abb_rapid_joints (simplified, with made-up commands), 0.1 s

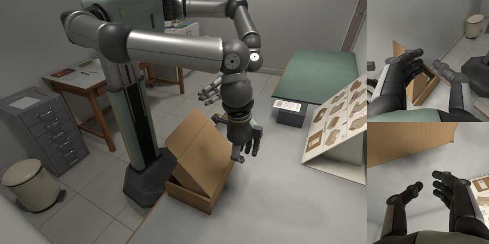R joints 90 19 -99 46 -73 12 30, 716 -178 938, 10 18 -98, 1 98 18, 20, tips 0 -20 145, 23 18 147, 0 18 147, -23 18 147. L joints 88 30 -109 86 -18 53 118, 496 -67 1025, -41 -83 -37, -70 55 -45, 20, tips 0 20 144, 23 -18 147, 0 -18 146, -23 -18 147. Torso joints 768. Base. Camera 874 -616 1388, -55 61 -58, 78 62 -9
T_ROB_R: MoveAbsJ [89.6,18.7,-99.1,45.9,-72.8,12.4,30.2], v10, fine, tool0;
T_ROB_R: g_MoveTo 19.9;
T_ROB_R: Set_thumb [0.0,-19.5,144.5];
T_ROB_R: Set_index [23.0,17.9,146.6];
T_ROB_R: Set_middle [0.0,18.1,147.1];
T_ROB_R: Set_ring [-23.0,17.8,146.6];
T_ROB_L: MoveAbsJ [87.9,29.7,-109.4,86.4,-18.4,52.6,117.9], v10, fine, tool0;
T_ROB_L: g_MoveTo 19.5;
T_ROB_L: Set_thumb [0.0,19.6,144.3];
T_ROB_L: Set_index [23.0,-18.4,147.1];
T_ROB_L: Set_middle [0.0,-17.7,146.5];
T_ROB_L: Set_ring [-23.0,-18.3,146.6];
Set_torso [768.3];
Set_base [0.0,0.0,0.0];

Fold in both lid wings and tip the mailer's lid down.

T_ROB_R: MoveAbsJ [89.6,18.7,-99.1,46.0,-72.8,12.4,30.2], v20, fine, tool0;
T_ROB_R: g_MoveTo 20.0;
T_ROB_R: Set_thumb [0.0,-20.0,144.5];
T_ROB_R: Set_index [23.0,18.0,146.6];
T_ROB_R: Set_middle [0.0,18.2,147.1];
T_ROB_R: Set_ring [-23.0,17.7,146.5];
T_ROB_L: MoveAbsJ [88.1,27.2,-107.2,84.7,-19.7,51.8,119.4], v300, fine, tool0;
T_ROB_L: g_MoveTo 19.7;
T_ROB_L: Set_thumb [0.0,19.5,144.2];
T_ROB_L: Set_index [23.0,-18.5,147.1];
T_ROB_L: Set_middle [0.0,-17.8,146.4];
T_ROB_L: Set_ring [-23.0,-18.4,146.8];
Set_base [0.0,0.1,0.0];
